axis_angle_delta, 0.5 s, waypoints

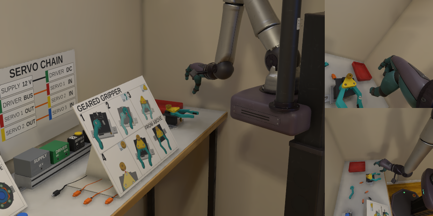R 508 -19 182, 57 -15 -81, 78 -21 59, 42, tips 15 5 124, 15 81 125, 6 44 74, -10 40 66, -22 39 59. Base. Camera -795 1275 650, 72 -63 -30, -66 -75 -1

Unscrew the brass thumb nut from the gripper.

position: 6.2 3.5 -3.5; rotation: 0.32 0.45 -0.83 46.5; gripper: 2.7; thumb: 0.0 1.0 0.0; index: 0.0 -0.6 0.0; middle: 0.1 0.0 0.0; ring: 0.0 0.0 -0.1; little: 0.1 0.0 0.0
base: 0.0 0.0 0.0
